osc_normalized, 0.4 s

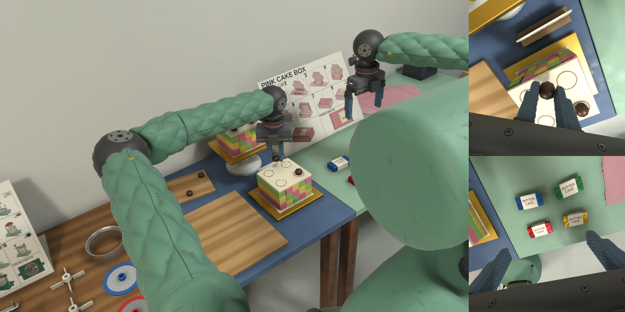R 794 -425 1021, 0 0 -100, 11 -99 0, 110. L 834 -128 916, 0 0 -100, -49 -87 0, 23. Camera -81 269 1642, 79 -22 -58, -35 -93 -12

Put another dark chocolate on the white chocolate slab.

[0.003, 0.002, -0.002, 0.000, 0.000, 0.000, -0.99, -0.023, -0.149, -0.021, 0.000, 0.000, 0.000, 0.61]
